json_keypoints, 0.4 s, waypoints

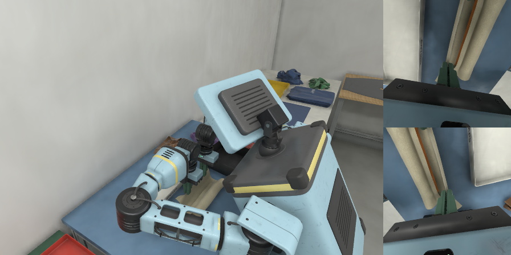R 412 -60 74, 4 1 -100, 100 0 4, 2. L 410 71 74, 4 1 -100, -100 0 -4, 2. Base. Camera -28 707 821, 47 -72 -50, -84 -54 -1
{"right": {"points": [406.9, -61.3, 194.2, 400.8, -59.5, 73.8, 422.9, -59.6, 74.8]}, "left": {"points": [405.7, 70.1, 193.7, 399.0, 70.9, 73.4, 421.1, 70.8, 74.2]}, "base": [0.0, 0.0, 0.000]}

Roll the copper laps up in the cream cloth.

{"right": {"points": [375.0, -60.2, 198.0, 373.9, -58.8, 77.5, 397.0, -58.9, 79.5]}, "left": {"points": [373.6, 70.9, 198.0, 372.3, 71.6, 77.4, 396.1, 71.6, 79.5]}}
